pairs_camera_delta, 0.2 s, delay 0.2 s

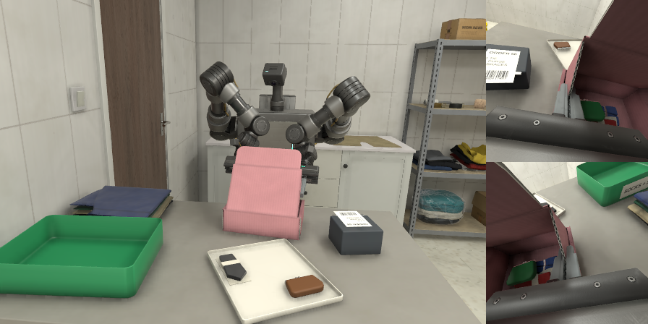R -28 84 1179, -21 74 -64, -97 -7 24, 2. L 188 102 1132, -21 64 -74, -98 -8 20, 2. Base. Camera 504, 2 -97 -26

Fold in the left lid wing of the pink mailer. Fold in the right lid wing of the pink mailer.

R: position x=-1 y=+3 z=+2 rotation rx=-0.4 ry=-0.1 rz=+0.3 grip=+28 | L: position x=+0 y=+2 z=+1 rotation rx=-0.3 ry=-0.1 rz=+0.0 grip=-2 | base forward=+0 left=+0 turn_left=+0.0
